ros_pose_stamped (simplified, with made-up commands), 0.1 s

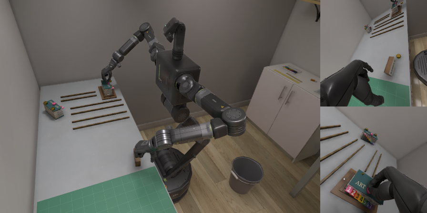R 342 -478 927, -1 0 -100, 100 -1 -1, 0, tips 16 43 123, 25 50 125, 7 49 124, -10 42 56, -22 42 51. L 328 377 967, 0 0 -100, -64 77 0, 52, tips 15 -1 124, 15 -93 125, 6 -44 74, -9 -40 66, -21 -39 60. Base. Camera 567 1018 1811, -34 -72 -61, -92 39 6
right_pose: {position: {x: 0.3417, y: -0.4781, z: 0.9271}, orientation: {x: -0.710, y: -0.705, z: 0.002, w: 0.005}}
right_gripper: {position: 0.0000}
right_thumb: {thumb_x: 0.0158, thumb_y: 0.0429, thumb_z: 0.1234}
right_index: {index_x: 0.0246, index_y: 0.0496, index_z: 0.1251}
right_middle: {middle_x: 0.0066, middle_y: 0.0485, middle_z: 0.1244}
right_ring: {ring_x: -0.0100, ring_y: 0.0424, ring_z: 0.0562}
right_little: {little_x: -0.0217, little_y: 0.0419, little_z: 0.0511}
left_pose: {position: {x: 0.3279, y: 0.3770, z: 0.9668}, orientation: {x: -0.342, y: 0.940, z: 0.001, w: 0.001}}
left_gripper: {position: 0.0522}
left_thumb: {thumb_x: 0.0147, thumb_y: -0.0009, thumb_z: 0.1243}
left_index: {index_x: 0.0146, index_y: -0.0926, index_z: 0.1251}
left_middle: {middle_x: 0.0064, middle_y: -0.0436, middle_z: 0.0738}
left_ring: {ring_x: -0.0095, ring_y: -0.0404, ring_z: 0.0661}
left_little: {little_x: -0.0213, little_y: -0.0393, little_z: 0.0597}
base: {forward: 0.0000, left: 0.0000, turn_left: 0.000}

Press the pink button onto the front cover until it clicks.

right_pose: {position: {x: 0.3417, y: -0.4789, z: 0.9300}, orientation: {x: -0.709, y: -0.705, z: 0.002, w: 0.003}}
right_thumb: {thumb_x: 0.0158, thumb_y: 0.0459, thumb_z: 0.1214}
right_index: {index_x: 0.0236, index_y: 0.0496, index_z: 0.1241}
right_middle: {middle_x: 0.0066, middle_y: 0.0505, middle_z: 0.1234}
right_ring: {ring_x: -0.0100, ring_y: 0.0424, ring_z: 0.0582}
right_little: {little_x: -0.0217, little_y: 0.0409, little_z: 0.0521}
left_pose: {position: {x: 0.3271, y: 0.3768, z: 0.9674}, orientation: {x: -0.342, y: 0.940, z: 0.001, w: 0.001}}
left_gripper: {position: 0.0525}
left_thumb: {thumb_x: 0.0150, thumb_y: -0.0004, thumb_z: 0.1244}
left_middle: {middle_x: 0.0064, middle_y: -0.0436, middle_z: 0.0739}
left_ring: {ring_x: -0.0095, ring_y: -0.0404, ring_z: 0.0662}
left_little: {little_x: -0.0211, little_y: -0.0393, little_z: 0.0598}
